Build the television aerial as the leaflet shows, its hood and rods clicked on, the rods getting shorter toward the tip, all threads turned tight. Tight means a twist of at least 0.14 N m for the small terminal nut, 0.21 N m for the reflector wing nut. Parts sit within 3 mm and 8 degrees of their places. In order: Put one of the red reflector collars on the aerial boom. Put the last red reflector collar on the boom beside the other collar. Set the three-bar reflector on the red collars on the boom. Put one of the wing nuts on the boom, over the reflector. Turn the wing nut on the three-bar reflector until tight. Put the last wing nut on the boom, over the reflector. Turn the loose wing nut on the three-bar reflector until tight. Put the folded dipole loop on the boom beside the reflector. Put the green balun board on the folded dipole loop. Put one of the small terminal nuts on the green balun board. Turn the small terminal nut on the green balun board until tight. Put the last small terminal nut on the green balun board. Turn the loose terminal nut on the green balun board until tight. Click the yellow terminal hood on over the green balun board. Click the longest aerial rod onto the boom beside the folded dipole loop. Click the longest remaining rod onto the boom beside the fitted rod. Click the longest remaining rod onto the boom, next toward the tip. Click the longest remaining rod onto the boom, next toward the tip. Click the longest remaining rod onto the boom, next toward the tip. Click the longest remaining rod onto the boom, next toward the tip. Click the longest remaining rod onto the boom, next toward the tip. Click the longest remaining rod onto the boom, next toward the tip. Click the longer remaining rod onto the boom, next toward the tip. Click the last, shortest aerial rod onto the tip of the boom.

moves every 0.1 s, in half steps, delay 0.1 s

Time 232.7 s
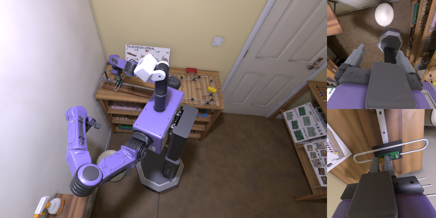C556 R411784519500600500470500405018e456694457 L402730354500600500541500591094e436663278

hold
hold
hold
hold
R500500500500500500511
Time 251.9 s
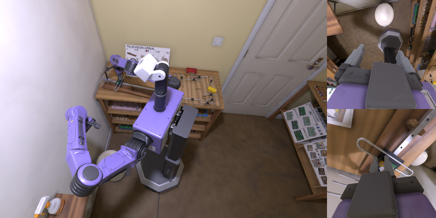C556 R413785520500600500554500416018e457693458 L402730354500600500541500591094e436663278

hold
hold
R500500500500500500500
R500500500500494500500
R497500503500458500500
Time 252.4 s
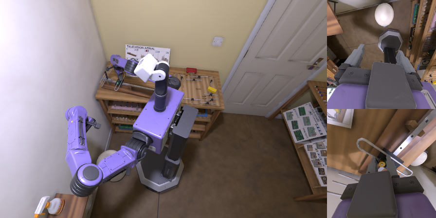C556 R414785520500600500555500416029e457693458 L402730354500600500541500591094e436663278

R494500506500416500500
R491500506500382500500e504504513
R491500506500366500500
R490500504500362500500
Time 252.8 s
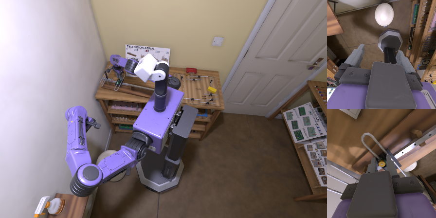C556 R413785520500600500580500439029e457693460 L402730354500600500541500591094e436663278

R489500503500360500500
R489498500500360500500
R490500498500366500500e506500509
R492498497500400500500
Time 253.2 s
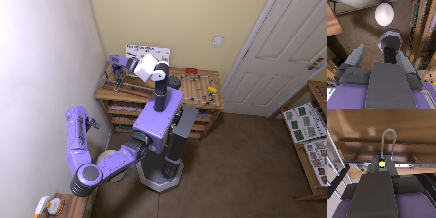C556 R411785521500600500599500510029e458693462 L402730354500600500541500591094e436663278

R496500499500442500471
hold
hold
hold
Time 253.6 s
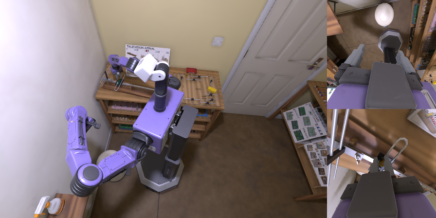C556 R410785521500600500586500551018e458693463 L402730354500600500541500591094e436664278

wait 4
R500502500
hold
hold
R504502501500542500500
R506502503500586500500
R510502502500622500500
